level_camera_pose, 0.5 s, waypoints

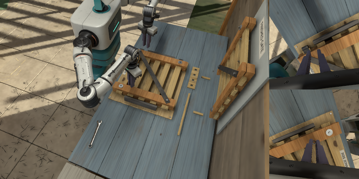R -18 906 694, -1 100 0, -61 -1 79, 12. L 85 906 1046, 0 100 0, 77 0 -64, 23. Base. Camera 1023, 0 81 58, 100 0 0
R496727423499600500439499579012 L521726512500600500577500436023 B500500500

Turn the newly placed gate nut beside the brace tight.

R495726423500600500439500579000 B448502448
